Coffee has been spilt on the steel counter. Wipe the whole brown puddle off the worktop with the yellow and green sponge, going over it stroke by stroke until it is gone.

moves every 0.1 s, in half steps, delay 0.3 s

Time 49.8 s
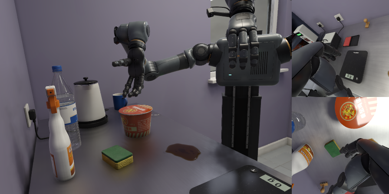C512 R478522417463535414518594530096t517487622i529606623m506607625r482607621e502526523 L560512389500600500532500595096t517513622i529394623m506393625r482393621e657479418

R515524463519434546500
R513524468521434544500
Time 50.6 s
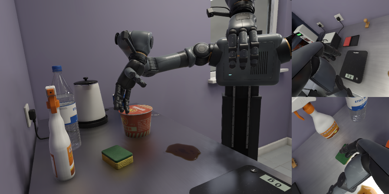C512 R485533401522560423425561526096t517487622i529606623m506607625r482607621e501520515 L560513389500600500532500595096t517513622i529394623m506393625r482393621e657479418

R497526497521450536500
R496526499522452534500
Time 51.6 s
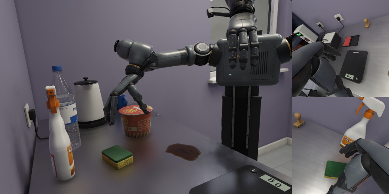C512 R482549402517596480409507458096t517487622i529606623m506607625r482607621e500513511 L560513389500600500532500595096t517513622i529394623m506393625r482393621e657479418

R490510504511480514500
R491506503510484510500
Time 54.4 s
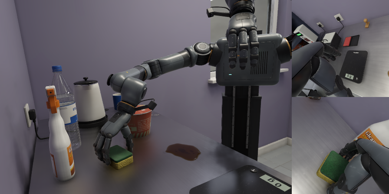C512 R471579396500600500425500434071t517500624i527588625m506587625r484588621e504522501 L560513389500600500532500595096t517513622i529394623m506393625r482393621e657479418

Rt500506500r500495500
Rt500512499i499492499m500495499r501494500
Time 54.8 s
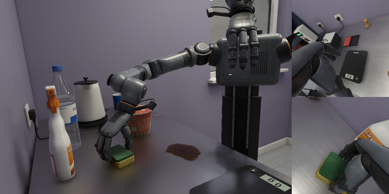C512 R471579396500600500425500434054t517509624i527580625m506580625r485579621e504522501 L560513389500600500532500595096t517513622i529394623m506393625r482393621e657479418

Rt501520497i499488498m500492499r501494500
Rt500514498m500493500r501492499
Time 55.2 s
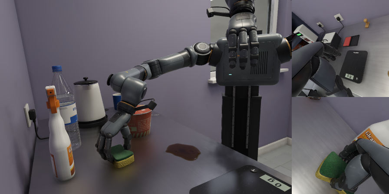C512 R471579396500600500425500434039t518518623i526573624m506574624r485575622e504522501 L560513389500600500532500595096t517513622i529394623m506393625r482393621e657479418

Rt500504500i500496500
Rt499503500i500497500
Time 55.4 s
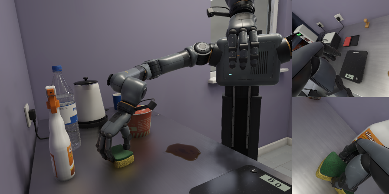C512 R471579396500600500425500434035t518520623i526571624m506571624r485571622e504522501 L560513389500600500532500595096t517513622i529394623m506393625r482393621e657479418

Rr500495500
Rt499504499m500498500
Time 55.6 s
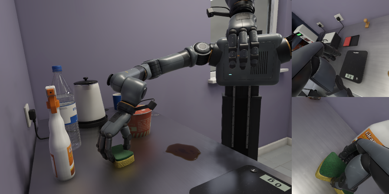C512 R471579396500600500425500434036t518518624i526571624m506570624r485569621e504522501 L560513389500600500532500595096t517513622i529394623m506393625r482393621e657479418

Ri500497500
R501496501t500505500i500498500
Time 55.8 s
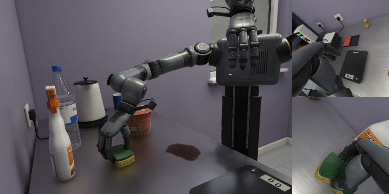C512 R471578396500600500425500434039t518515624i526571625m506570624r486567621e504522501 L560513389500600500532500595096t517513622i529394623m506393625r482393621e657479418

R503480503
R507462504t500506500
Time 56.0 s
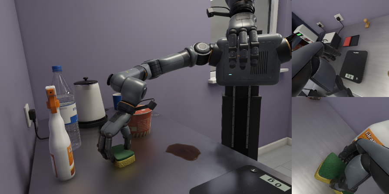C512 R471578396500600500425500434041t517513624i526571625m506570624r486567622e504522501 L560513389500600500532500595096t517513622i529394623m506393625r482393621e657479418

R524450510
R541446519m500499500
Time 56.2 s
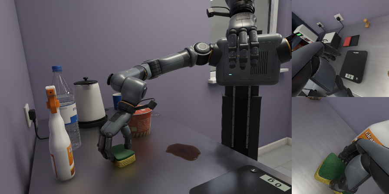C512 R471578397500600500425500434042t517512624i526571625m506570625r486566622e504522501 L560513389500600500532500595096t517513622i529394623m506393625r482393621e657479418

R560460530
R574480539
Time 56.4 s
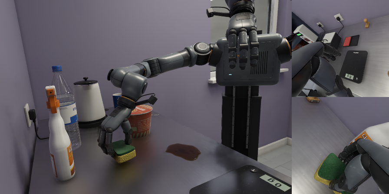C512 R473573397500600500425500434043t517511624i526572625m506570625r486566622e503520502 L560513389500600500532500595096t517513622i529394623m506393625r482393621e657479418

R586494545
R591498545
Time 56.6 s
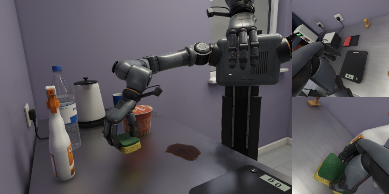C512 R478567400500600500425500434043t517511624i526572625m506570625r486566622e502517505 L560513389500600500532500595096t517513622i529394623m506393625r482393621e657479418

R593500546
R593500546
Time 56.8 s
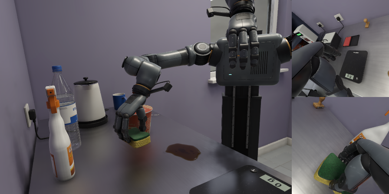C512 R487566404500600500425499434043t517511624i526572625m506570625r486566622e501515510 L560513389500600500532500595096t517513622i529394623m506393625r482393621e657479418

R591498545
R591500545
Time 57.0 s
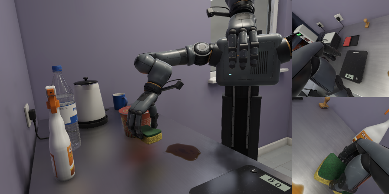C512 R497566409499600499425499434043t517511624i526572625m506570625r486566622e500513514 L560513389500600500532500595096t517513622i529394623m506393625r482393621e657479418

R587502544
R583506542
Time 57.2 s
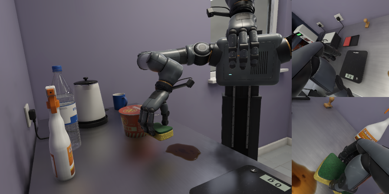C512 R507566415499600499425499434043t517511624i526572625m506570625r486566622e500511517 L560513389500600500532500595096t517513622i529394623m506393625r482393621e657479418

R576514538
R566522533t499506500
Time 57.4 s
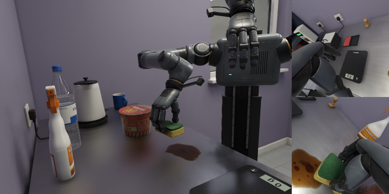C512 R517566420499600499425499434043t517511624i526572625m506570625r486566622e500510518 L560513389500600500532500595096t517513622i529394623m506393625r482393621e657479418

R549522525
R532518516
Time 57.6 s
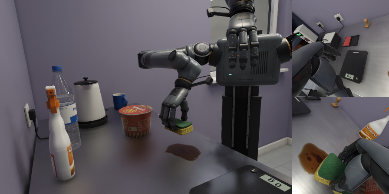C512 R525567424499600499425499434043t517511624i526572625m506570625r486566622e500510519 L560513389500600500532500595096t517513622i529394623m506393625r482393621e657479418

R515510507501500499500
R504504501
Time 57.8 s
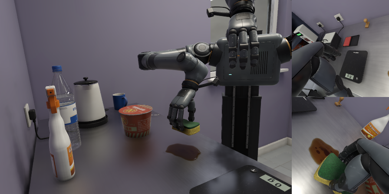C512 R532570427499600499425499434044t517511624i526572625m506570625r486566622e500512518 L560513389500600500532500595096t517513622i529394623m506393625r482393621e657479418

hold
hold
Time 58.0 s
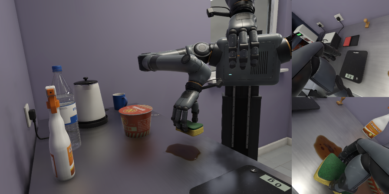C512 R535571429500600500424500434044t517510624i526572625m506570625r486566622e500513517 L560513389500600500532500595096t517513622i529394623m506393625r482393621e657479418

R500516500
R499534501
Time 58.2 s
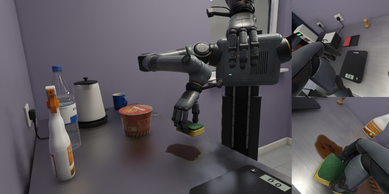C512 R535572429500600500424500434044t517510624i526572625m506570625r486566622e500514517 L560513389500600500532500595096t517513622i529394623m506393625r482393621e657479418

R497540500
R492534494
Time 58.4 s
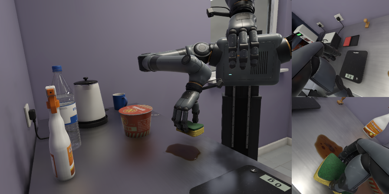C512 R535572429500600500424500434044t517510624i526572625m506570625r486566622e500514517 L560513389500600500532500595096t517513622i529394623m506393625r482393621e657479418

R478520480
R462508467
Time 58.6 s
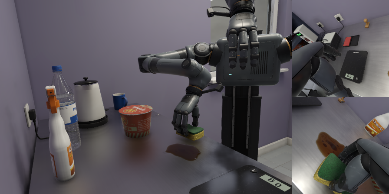C512 R535576429500600500425500434044t517510624i526572625m506570625r486566622e500515517 L560512389500600500532500595096t517513622i529394623m506393625r482393621e657479418

R451506458
R447504454
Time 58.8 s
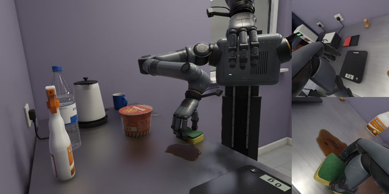C512 R534580428500600500425500434044t517510624i526571625m506570625r486566622e500517517 L560512389500600500532500595096t517513622i529394623m506393625r482393621e657479418

R447504454
R447502454
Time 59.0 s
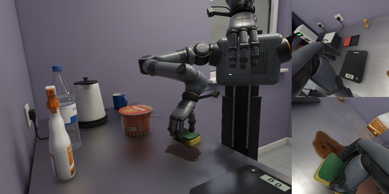C512 R529580424500600500425500434044t517510624i526571625m506570625r486566622e500517516 L561512389500600500532500595096t517513622i529394623m506393625r482393621e657479418

R447502454
R450504454
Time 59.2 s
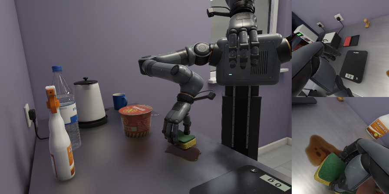C512 R523580419500600501425501434044t517509624i526571625m506570625r486566622e501518515 L560512389500600500532500595096t517513622i529394623m506393625r482393621e657479418

R458504451
R472504449
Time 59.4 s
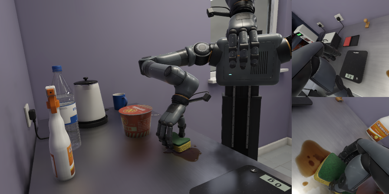C512 R518580414500600501425501434044t517509624i526571625m506570625r486566622e501518513 L560512389500600500532500595096t517513622i529394623m506393625r482393621e657479418

R502502448
R532504455
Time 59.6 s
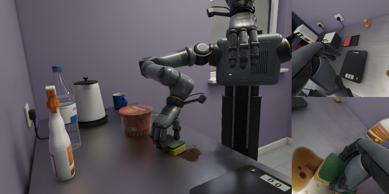C512 R513580409500600501425501434044t517509624i526571625m506570625r486566622e501519510 L560512389500600500532500595096t517513622i529394623m506393625r482393621e657479418

R548504481e512520475
R556502509
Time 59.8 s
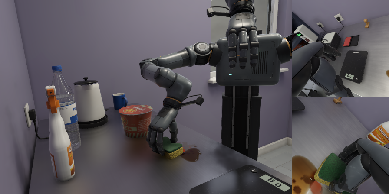C512 R510580403500600501424501435044t517509624i526571625m506570625r486566622e502521506 L560512389500600500532500595096t517513622i529394623m506393625r482393621e657479418

R556502532
R553502543
